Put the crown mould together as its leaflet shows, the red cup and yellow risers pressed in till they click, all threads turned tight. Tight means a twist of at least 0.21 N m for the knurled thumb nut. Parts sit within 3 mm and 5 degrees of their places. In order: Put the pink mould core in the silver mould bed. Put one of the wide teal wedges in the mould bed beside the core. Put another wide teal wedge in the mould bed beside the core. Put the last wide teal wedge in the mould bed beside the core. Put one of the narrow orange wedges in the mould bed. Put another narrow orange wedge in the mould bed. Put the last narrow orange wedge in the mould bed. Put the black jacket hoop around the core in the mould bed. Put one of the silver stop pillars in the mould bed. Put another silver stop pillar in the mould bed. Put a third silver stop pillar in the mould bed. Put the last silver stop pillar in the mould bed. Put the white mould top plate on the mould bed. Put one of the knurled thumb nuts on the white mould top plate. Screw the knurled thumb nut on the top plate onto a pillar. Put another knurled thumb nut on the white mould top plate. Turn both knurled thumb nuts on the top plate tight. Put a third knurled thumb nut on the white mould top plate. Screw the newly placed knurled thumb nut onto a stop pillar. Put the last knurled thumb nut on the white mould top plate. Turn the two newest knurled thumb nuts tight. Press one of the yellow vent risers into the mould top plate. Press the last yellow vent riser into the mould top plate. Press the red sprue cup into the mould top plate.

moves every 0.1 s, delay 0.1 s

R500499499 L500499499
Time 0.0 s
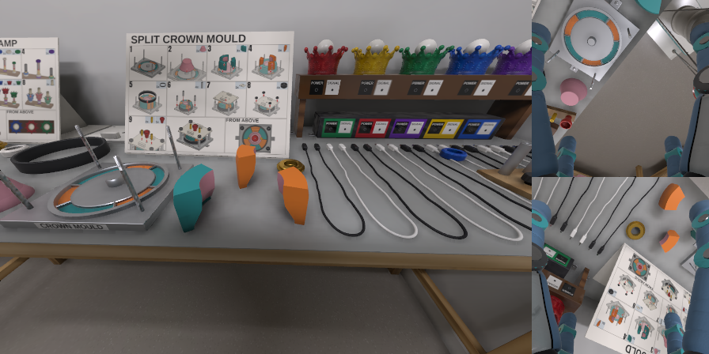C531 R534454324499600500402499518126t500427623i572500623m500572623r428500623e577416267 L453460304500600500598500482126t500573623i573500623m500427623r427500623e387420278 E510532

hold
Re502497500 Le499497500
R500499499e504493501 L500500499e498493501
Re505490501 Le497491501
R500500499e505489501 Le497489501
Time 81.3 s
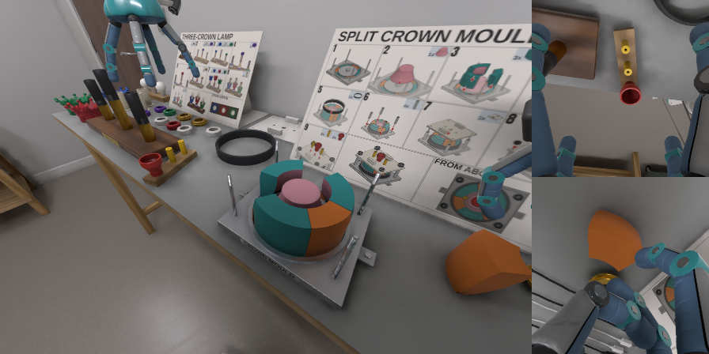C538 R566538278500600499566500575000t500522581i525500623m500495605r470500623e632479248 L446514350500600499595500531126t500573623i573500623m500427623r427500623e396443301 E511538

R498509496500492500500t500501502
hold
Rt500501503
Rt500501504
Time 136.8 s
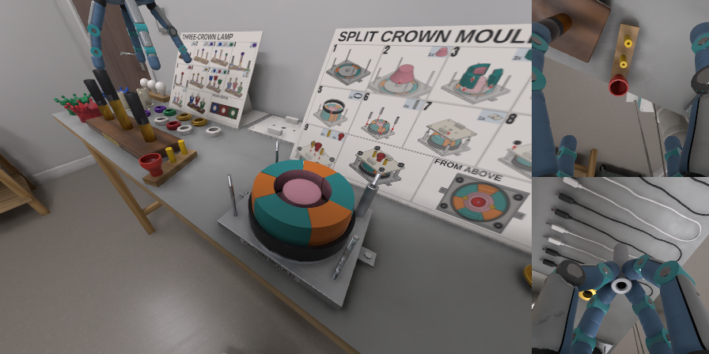C538 R636500243500600500419500442009t500490622i511500622m500512622r489500622e624427174 L444508349500600499581500559126t500573623i573500623m500428624r427500623e395438299 E511538

R456499532500495500500
R456499532500495501500
R456500532500495501500
R456501532501495500500
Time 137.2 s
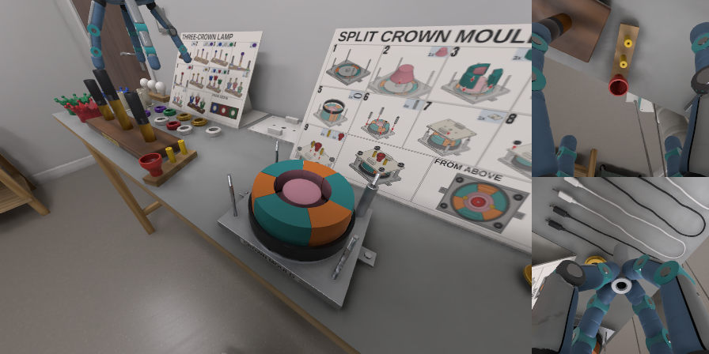C538 R616500258500600500424500435009t500490622i511500622m500512622r489500622e636437188 L444508349500600499581500559126t500573623i573500623m500428624r427500623e395438299 E511538

R456502531501495500500
R455502531500495500500e518546566
R455503531500495500500e506540571
R454503531500495501500e496531569
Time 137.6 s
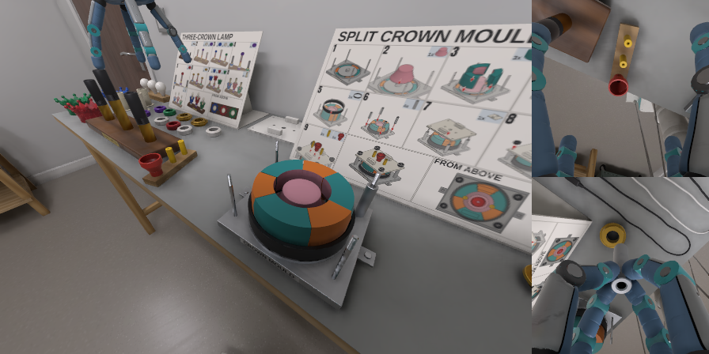C538 R596502271500600500429500430009t500490622i511500622m500512622r489500622e643456216 L444508349500600499581500559126t500573623i573500623m500428624r427500623e395438299 E511538

R454503531500495501500
R454503530501495500500
R454504529501495500500
R454505529500495501500e471503552 Le500500500
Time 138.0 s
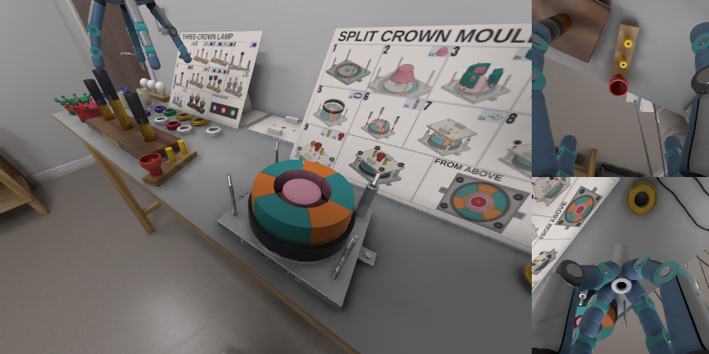C538 R576504285500600500434500424009t500490622i511500622m500512622r489500622e635465245 L444508349500600499581500559126t500573623i573500623m500428624r427500623e395438299 E511538

R454505529500495501500e468498548
R454504529501495500500
R454505529501495500500
R454505529500495500500
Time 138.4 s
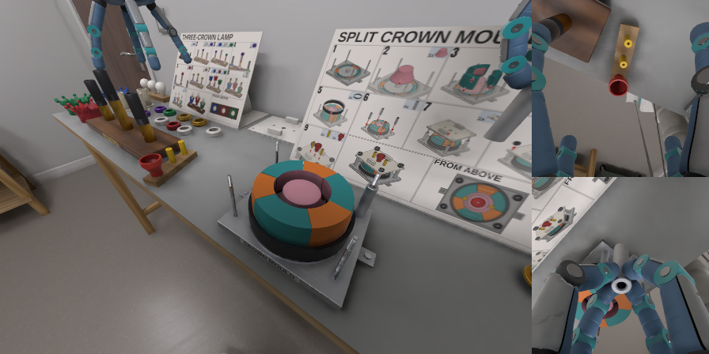C538 R556507298500600500440500420009t500490622i511500622m500512622r489500622e619466265 L444508349500600499581500559126t500573623i573500623m500428624r427500623e395438299 E511538

R454505528500495500500
R454505527501495501500
R454505527501495501500
R453506527501495500500
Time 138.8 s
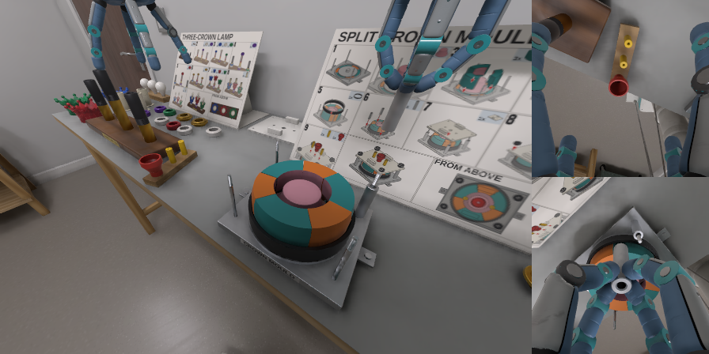C538 R535510311500600499447499415009t500490622i511500622m500512622r489500622e599468278 L444508349500600499581500559126t500573623i573500623m500428624r427500623e395438299 E511538

R453507526501496500500
R453509525500497500500m501473481
R454510522
R458512518501499501500
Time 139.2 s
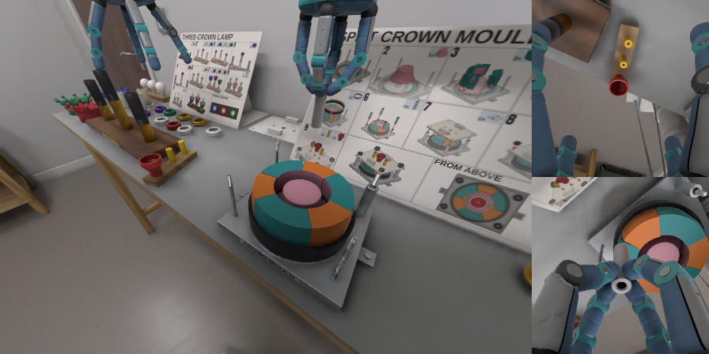C538 R514514322500600499451499413009t500490622i511500622m500512622r489500622e576468285 L444508349500600499581500559126t500573623i573500623m500428624r427500623e395438299 E511538

R469513510
R481512502
R491507499501500500500
hold
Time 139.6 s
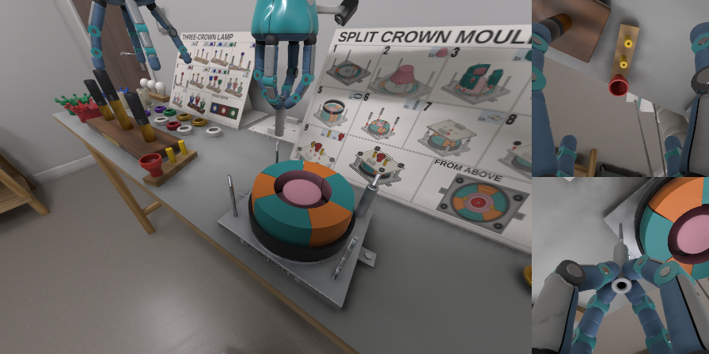C538 R505520325500600499451499413009t500490622i511500622m500512622r489500622e566470286 L444508349500600499581500559126t500573623i573500623m500428624r427500623e395438299 E511538

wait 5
R500498498
hold
hold
Rm501473481
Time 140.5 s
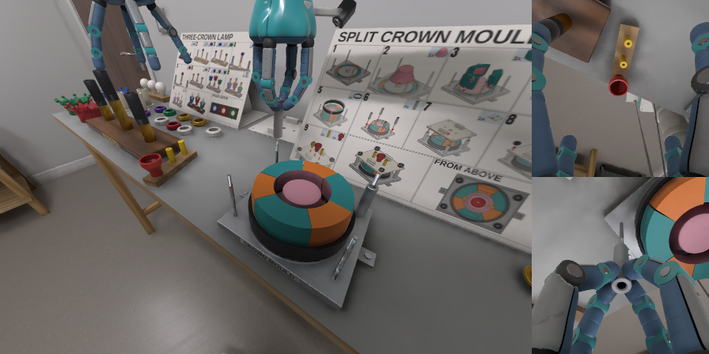C538 R505520325500600500451500413009t500490622i511500622m500512622r489500622e566470286 L444508349500600499581500559126t500573623i573500623m500428624r427500623e395438299 E511538

R500499499m501473481
R499502499499500499500m501473481
R499504499499499498500m501473481
R499504499m501473481
R500504499m501473481
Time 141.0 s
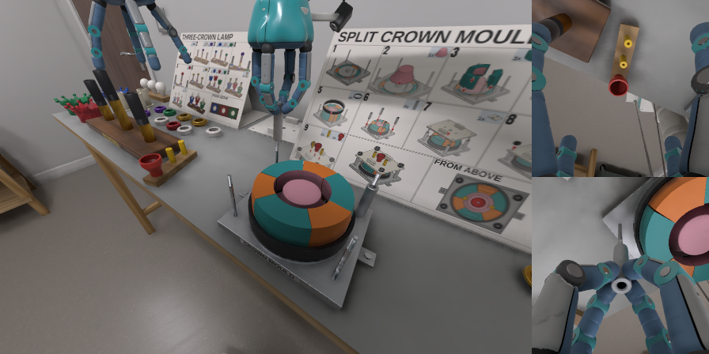C538 R504521325501600499452500412009t500490622i511500622m500512622r489500622e565471285 L444508349500600499581500559126t500573623i573500623m500428624r427500623e395438299 E511538

R500504499m501473481
R500503499m501473481
Rm501473481
Rm501473481
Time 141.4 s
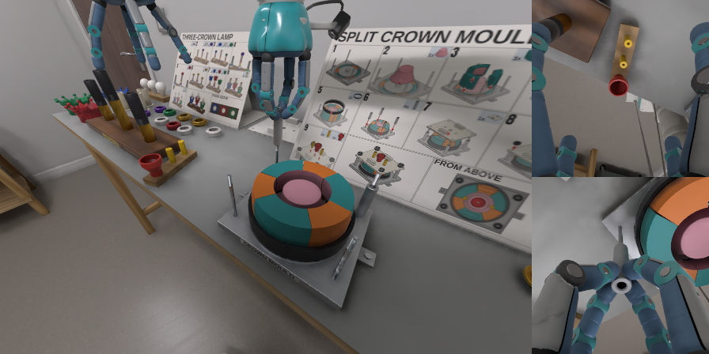C538 R504523325501600499452500412009t500490622i511500622m500512622r489500622e565472285 L444508349500600499581500559126t500573623i573500623m500428624r427500623e395438299 E511538

Rm501473481
Rm502473481
R500500499i471500478m502473481
R500505499m502473481
R500511499m502473481
R500518499m502473482
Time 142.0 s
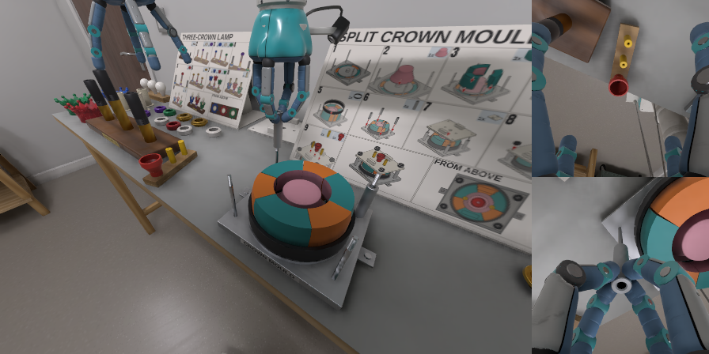C538 R504526325501600499452500412009t500490622i511500622m500512622r489500622e565473285 L444508349500600499581500559126t500573623i573500623m500428624r427500623e395438299 E511538

R500524499m502473482
R500526499m502473482
R499526499m502473481
R500521500m502473481
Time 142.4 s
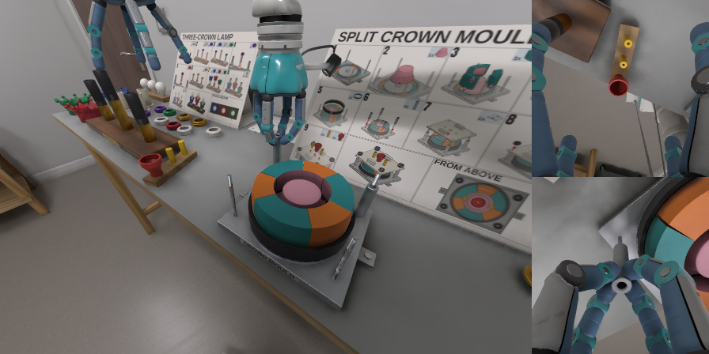C538 R504538325501600499452500412009t500490622i511500622m500512622r489500622e564479285 L444508349500600499581500559126t500573623i573500623m500428624r427500623e395438299 E511538

R500516499m502473481
R500510499m502473481
R500506499m502473481
R500502499m502473481
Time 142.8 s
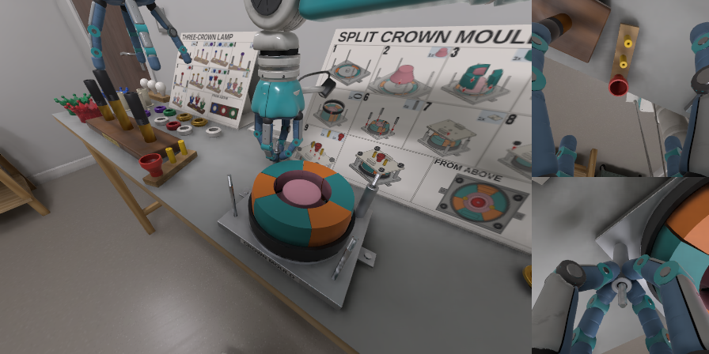C538 R504544325501600499452500412009t500490622i511500622m500512622r489500622e563482284 L444508349500600499581500559126t500573623i573500623m500428624r427500623e395438299 E511538

R500501499m502473481
Rm502473481
Rm502473481
Rm502473481
Rm502473481
Rt500515491i477500484m502478487r522500485
Rt500505497i491500496m501492496r508500496
Rt500499500i501500500m500501500r499500500
Rt500498500i502500500m500502500r498500500
Rt500497500i503500500m500503500r497500500
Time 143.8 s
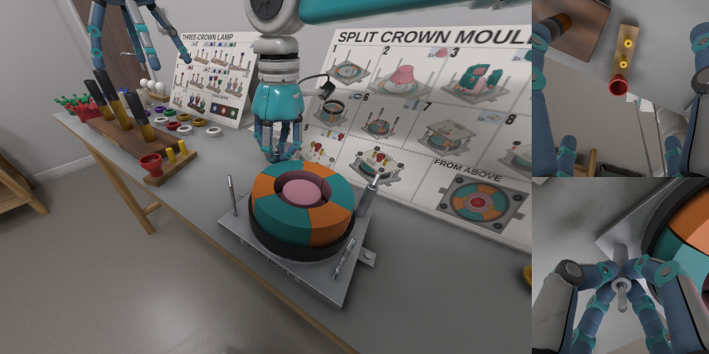C538 R504544325501600499452500412012t500488623i513500623m500513623r488500623e563483284 L444508349500600499581500559126t500573623i573500623m500428624r427500623e395438299 E511538

Rt500496500i504500500m500504500r496500500
Rt500493500i507500500m500507500r493500500
Rm500505500
hold
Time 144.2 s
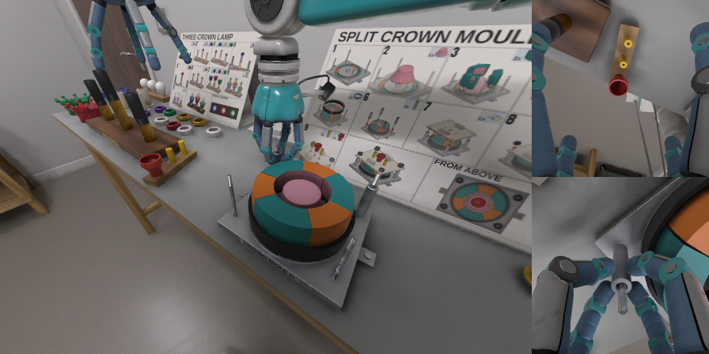C538 R504544325501600499452500412022t500483623i518500623m500518623r483500622e563483284 L444508349500600499581500559126t500573623i573500623m500428624r427500623e395438299 E511538

Rt500498501r498500501
hold
hold
R500496500
R500488500
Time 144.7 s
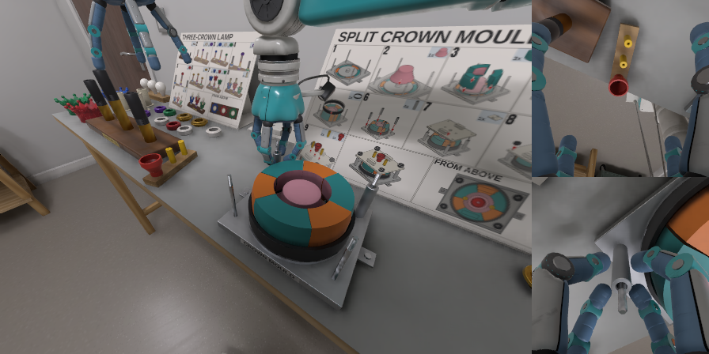C538 R504544325501600499452500412027t500480623i521500623m500520623r480500623e563482284 L444508349500600499581500559126t500573623i573500623m500428624r427500623e395438299 E511538

R501478500
R505465499500501500500
R509456498
R518453495500501500500
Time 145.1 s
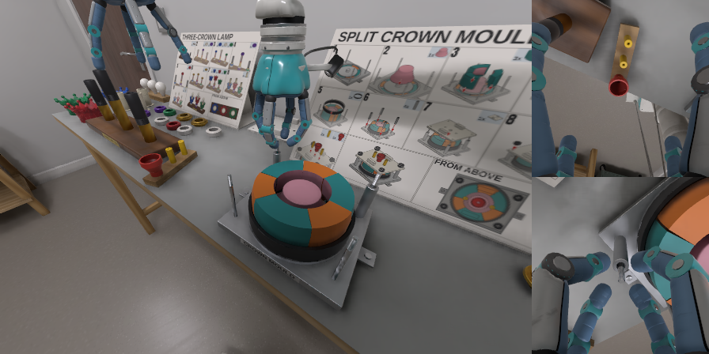C538 R507530325501600499451500413027t500480623i521500623m500520623r480500623e567475285 L444508349500600499581500559126t500573623i573500623m500428624r427500623e395438299 E511538

R526454489500502500500
R533461484500503500500
R538468480500504500500e543490493
R542475476499504500500e546496489
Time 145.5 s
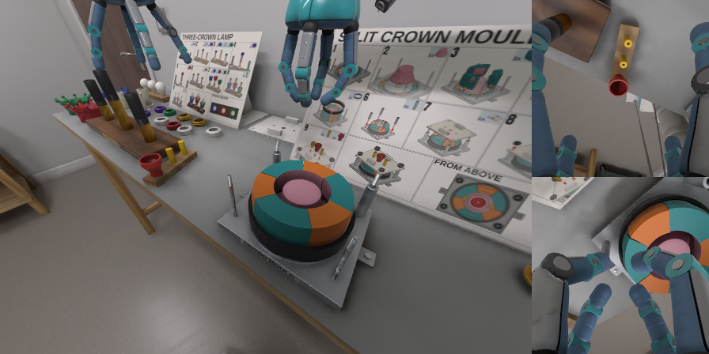C538 R520513319501600500448500415027t500480623i521500623m500520623r480500623e583467284 L444507349501600499581500559126t500573623i573500623m500428624r427500623e395438299 E511538

R544481473499504500500e548493485
R545485472500505500500e549485481
R546490471500505499500e548486476
R545492471500504500500
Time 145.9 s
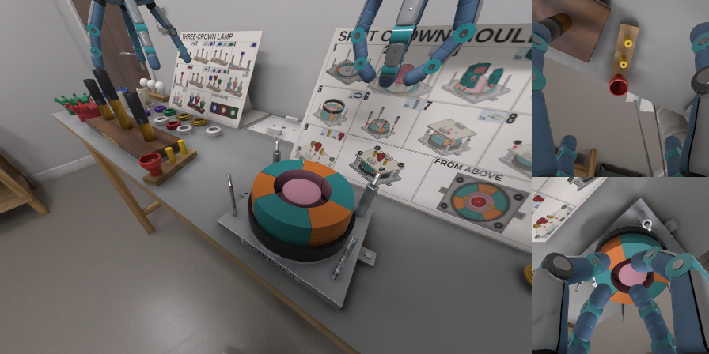C538 R541507307501600500442501419027t500480623i521500623m500520623r480500623e605462275 L444508349501600499581500559126t500573623i573500623m500428624r427500623e395438299 E511538

R545496470499504500500
R546497470499505500500
R545498470499505500500
R545499470500505500500
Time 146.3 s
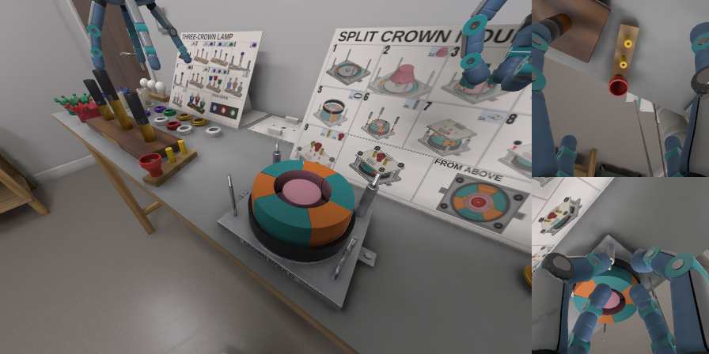C538 R561505294500600499436500423027t500480623i521500623m500520623r480500623e624461260 L444508349500600499581500559126t500573623i573500623m500428624r427500623e395438299 E511538

R545501470500504500500
R545502469500504500500
R544502469500505500500
R544503469499505499500
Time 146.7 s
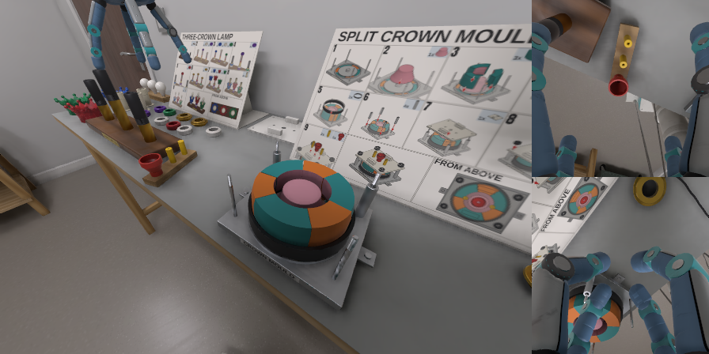C538 R581507281500600500431500428027t500480623i521500623m500520623r480500623e638459237 L444508349500600499581500559126t500573623i573500623m500428624r427500623e395438299 E511538

R544504469499505499500
R544504469500505500500
R545504468500504500500
R544505468500504500500
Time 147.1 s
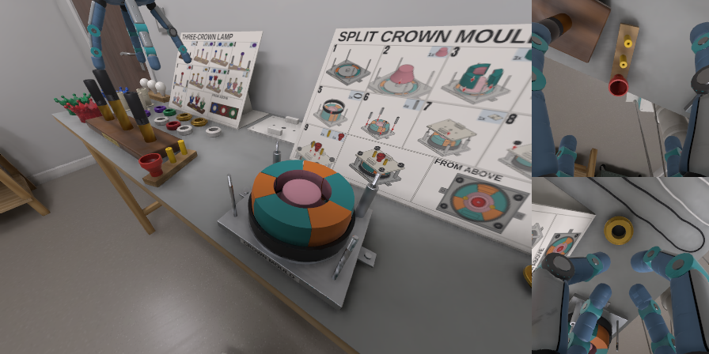C538 R601509268500600500426500433027t500480623i521500623m500520623r480500623e643451209 L444508349500600499581500559126t500573623i573500623m500428624r427500623e395438299 E511538

R543505469500505500500
R544505469500505500500
R544506468500505500500
R544506468500505500500
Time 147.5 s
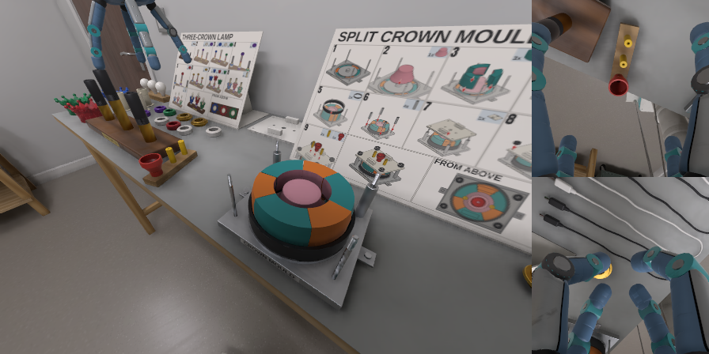C538 R620512254500600500421500439027t500480623i521500623m500520623r480500623e635437186 L444508349500600499581500559126t500573623i573500623m500428624r427500623e395438299 E511538

R544507468500505500500
R544507469500504500500
R543507469500504500500e487491483
R543507468500505499500e490495487
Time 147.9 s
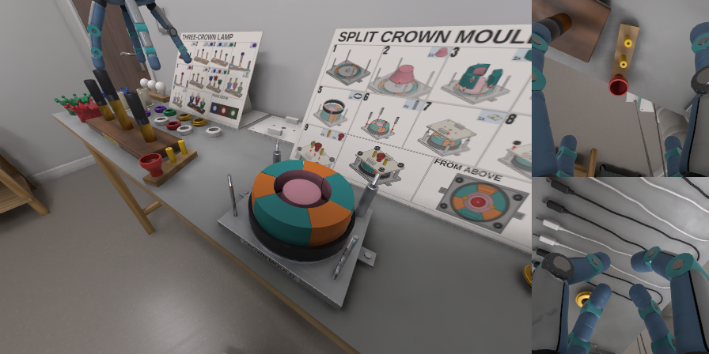C538 R640516241499600500417500444027t500480623i521500623m500520623r480500623e627430176 L444508349500600499581500559126t500573623i573500623m500428624r427500623e395438299 E511538

R542508468500505500500
R542509467500505500500
R543509468500504500500
R542509468500504500500
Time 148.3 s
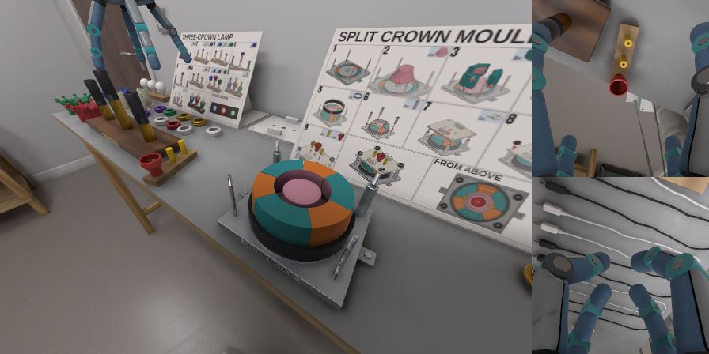C538 R659520227499600501413500451027t500480623i521500623m500520623r480500623e625429174 L444508349501600499581500559126t500573623i573500623m500428624r427500623e395438299 E511538

R542509467500505500500
R541510466500504499500
R540511467500504499500
R540512467500503500500
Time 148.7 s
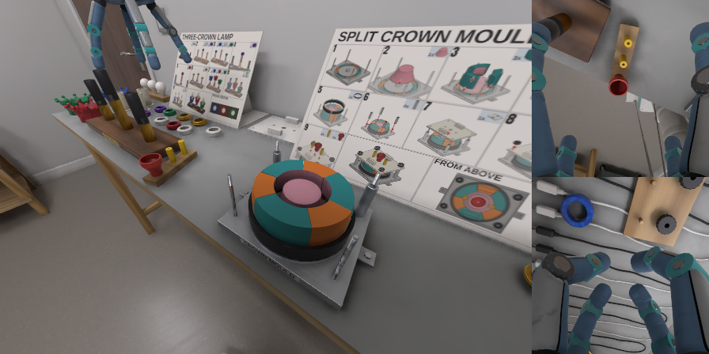C538 R678525212500600501410500457027t500480623i521500623m500520623r480500623e628432175 L444508349501600499581500559126t500573623i573500623m500428624r427500623e395438299 E511538

R539513466500502500500
R536517466500502500500
R530519468
R519519477
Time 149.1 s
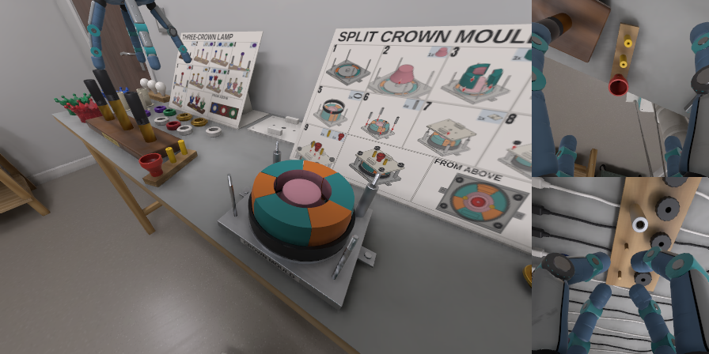C538 R693533198499600501409500459027t500480623i521500623m500520623r480500623e634440180 L444508349501600499581500559126t500573623i573500623m500428624r427500623e395438299 E511538

R508516486
R502509493
R500502497
hold
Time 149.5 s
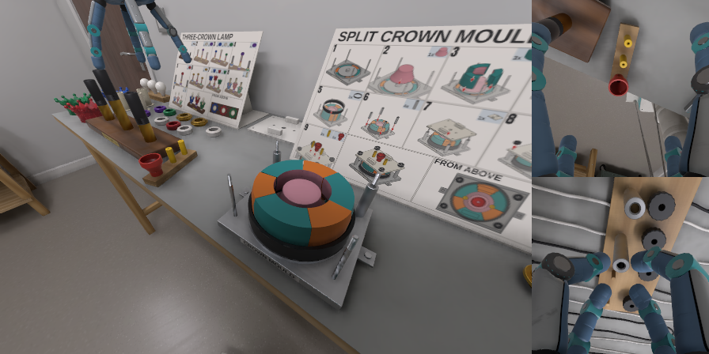C538 R695538194500600501409500459027t500480623i521500623m500520623r480500623e636443183 L444508349500600499581500559126t500573623i573500623m500428624r427500623e395438299 E511538

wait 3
R499499500
R499500501500501500500
hold
R500499500
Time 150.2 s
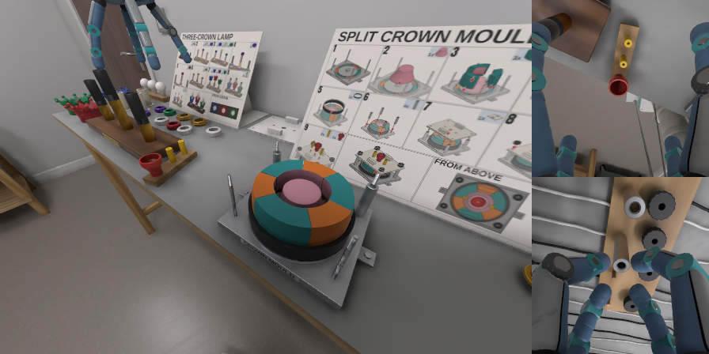C538 R695538194500600501408500460027t500480623i521500623m500520623r480500623e636443183 L444508349500600499581500559126t500573623i573500623m500428624r427500623e395438299 E511538

hold
R500500499
R500505499
R500511499
R500514499
R501513499
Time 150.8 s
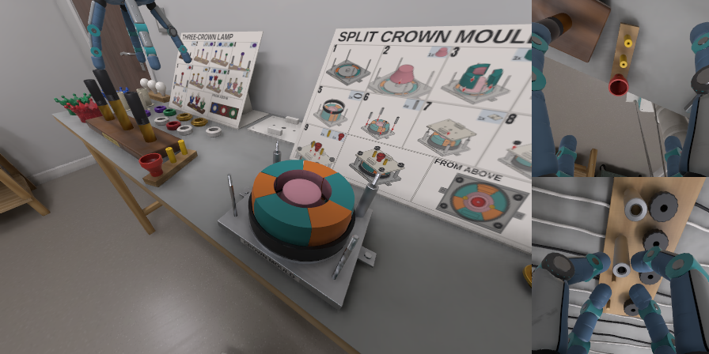C538 R695542194499600501408500460027t500480623i521500623m500520623r480500623e638445185 L444508349500600499581500559126t500573623i573500623m500428624r427500623e395438299 E511538

R500507499
hold
R499499499
hold
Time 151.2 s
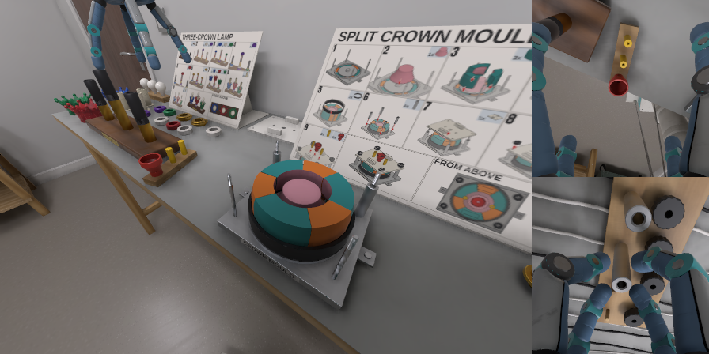C538 R695545194500600501408500460027t500480623i521500623m500520623r480500623e639446186 L444508349500600499581500559126t500573623i573500623m500428624r427500623e395438299 E511538

Rt500505500i497500501m500497501r505500500
Rt500506500i496500501m500496501r506500500
Rt500506499i495500500
Rt500506500i494500500m500494500r506500500
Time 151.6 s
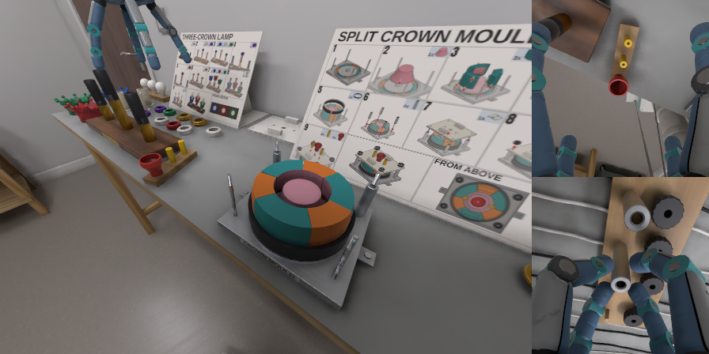C538 R695545194500600501408500460019t500485623i518500624m500518624r484500624e639446186 L444508349500600499581500559126t500573623i573500623m500428624r427500623e395438299 E511538

Rt500505500i494500500m500494500r506500500
Rt500505500i494500500m500494500r506500500
Rt500502499i494500499m500498499r507500499
Rt500505497i493500496m500492496r508500496
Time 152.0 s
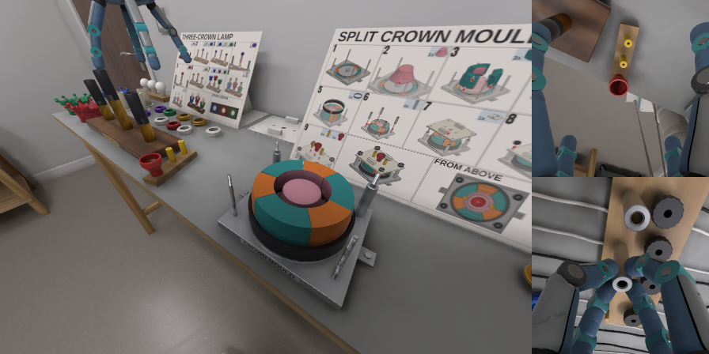C538 R695545194500600501408500460012t500489624i513500624m500514625r488500625e639446186 L444508349500600499581500559126t500573623i573500623m500428624r427500623e395438299 E511538

Rt500513492i481500488m500480488r520500487
Rt500520487i472500479m500470479r529500478
Rt500522485i469500476m500469476r531500475
Ri470500477m500469477r530500476
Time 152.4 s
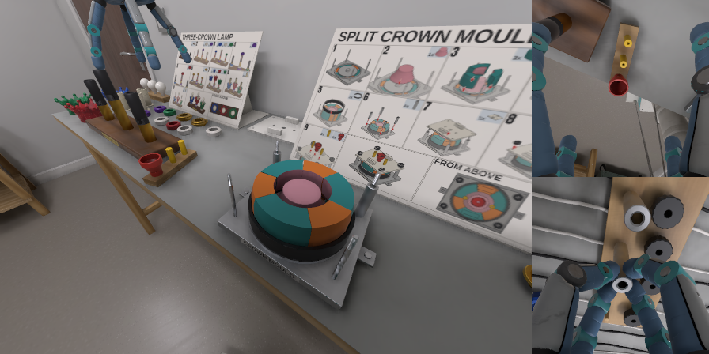C538 R695545194500600501408500460009t500490623i512500623m500512623r490500623e639446186 L444508349500600499581500559126t500573623i573500623m500428624r427500623e395438299 E511538

Rt500521486i470500478
Rm500470478
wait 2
R500497499
R500489499
R500480500
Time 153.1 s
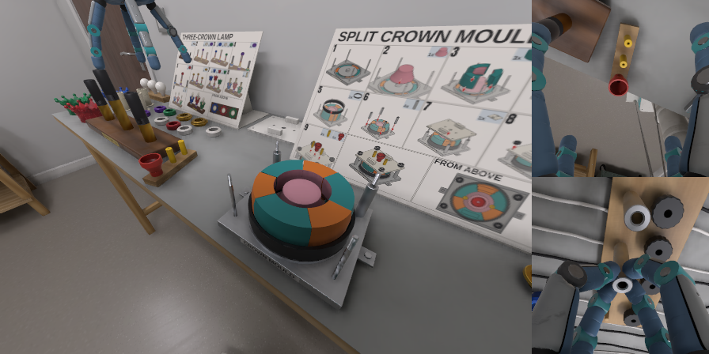C538 R695544194499600501408500460008t500490623i512500623m500512623r490500623e638445185 L444508349500600499581500559126t500573623i573500623m500428624r427500623e395438299 E511538

R501472501
R501467503e491490485
R496462508500499500500
R488458514
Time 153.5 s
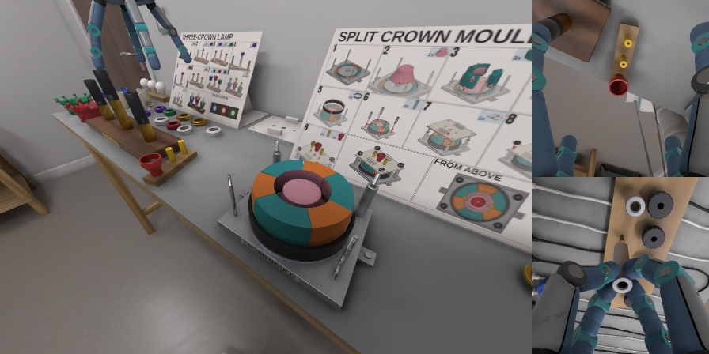C538 R696531195500600501408500460008t500490623i512500623m500512623r490500623e634440179 L444508349500600499581500559126t500573623i573500623m500428624r427500623e395438299 E511538

R478460520500499500500
R469468526500498500500
R462476529500498500500
R459483529500498500500
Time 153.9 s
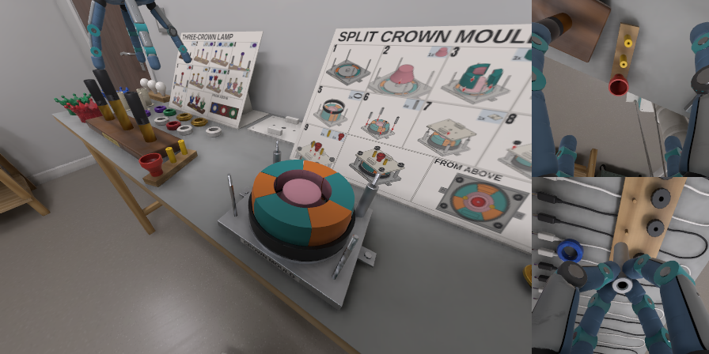C538 R685516205500600501409500458008t500490623i512500623m500512623r490500623e625431172 L444508349500600499581500559126t500573623i573500623m500428624r427500623e395438299 E511538

R458487529500498500500
R457490530500497501500e489491494
R456493530501497501500e492494495
R456494530501497500500e494495498
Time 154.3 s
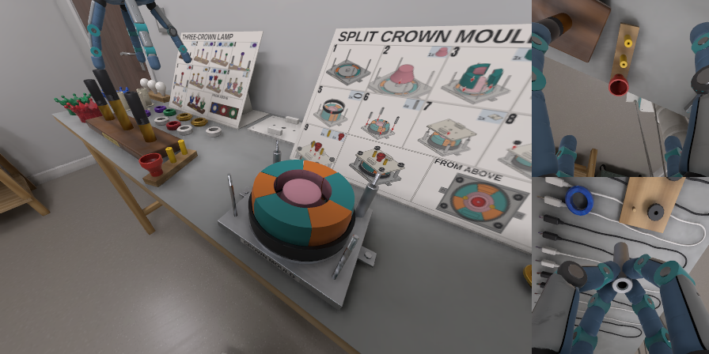C538 R666511218500600500411500454008t500490623i512500623m500512623r490500623e620426169 L444508349500600499581500559126t500573623i573500623m500428624r427500623e395438299 E511538

R456495529500497500500e498496502
R456497529500497501500
R456498528500498501500
R455499528500498500500
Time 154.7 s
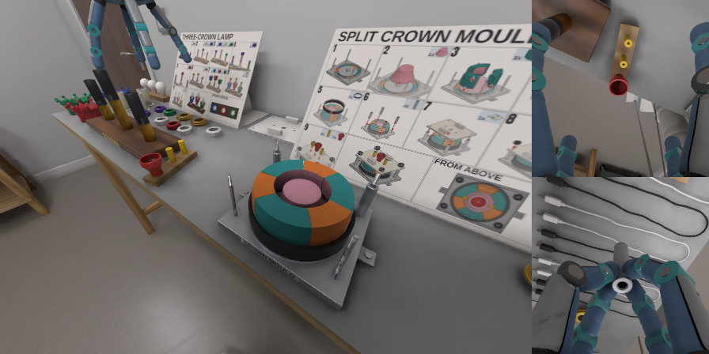C538 R646510231500600500413500450008t500490622i512500623m500512623r490500623e620424171 L444508349500600499581500559126t500573623i573500623m500428624r427500623e395438299 E511538

R455499528500497500500
R456499528501497501500
R456500528501497501500e521516519
R455501528500498500500
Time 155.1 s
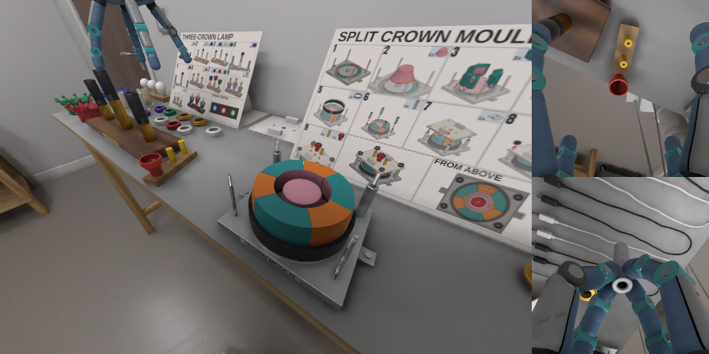C538 R626510244500600500415500447008t500490622i512500623m500512623r490500623e627428178 L444508349500600499581500559126t500573623i573500623m500428624r427500623e395438299 E511538

R455501528500498500500
R455501528500497500500
R455501527500497500500
R455501527501498501500
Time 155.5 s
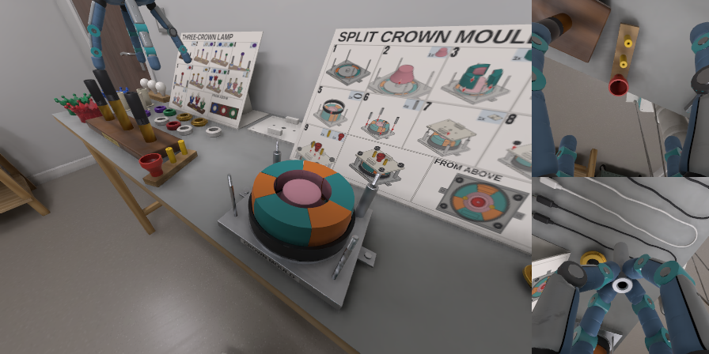C538 R606510256500600500418500443008t500490622i512500623m500512623r490500623e640444196 L444508349500600499581500559126t500573623i573500623m500428624r427500623e395438299 E511538

R454502527501498501500e514549566
R454502527500497500500
R453502527500497500500
R452503526500498501500
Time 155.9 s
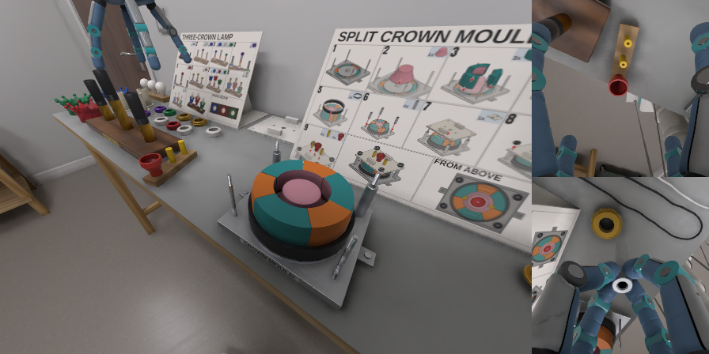C538 R586512268500600500420500440008t500490622i512500623m500512623r490500623e642464227 L444508349500600499581500559126t500573623i573500623m500428624r427500623e395438299 E511538

R452503525500498501500
R453502524501497500500
R453502524501497500500
R452502523500497501500e463507548
